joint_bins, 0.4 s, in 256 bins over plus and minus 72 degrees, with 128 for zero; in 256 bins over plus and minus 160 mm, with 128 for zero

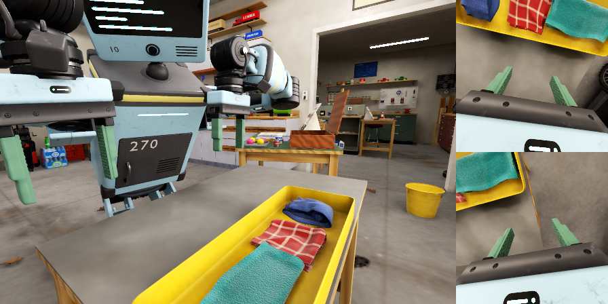R joints 140 53 -92 98 104 -97 35, 527 -289 223, -1 5 -100, 21 -98 -5, 79. L joints 131 20 -78 104 99 -99 97, 459 31 225, 2 -6 -100, 20 -98 6, 78. Torso joints 292. Base. Camera 852 -312 302, -75 64 -18, 66 76 -2

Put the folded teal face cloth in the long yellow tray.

129 131 128 132 129 127 129 183 129 128 128 131 130 128 132 182 129 128 128 128
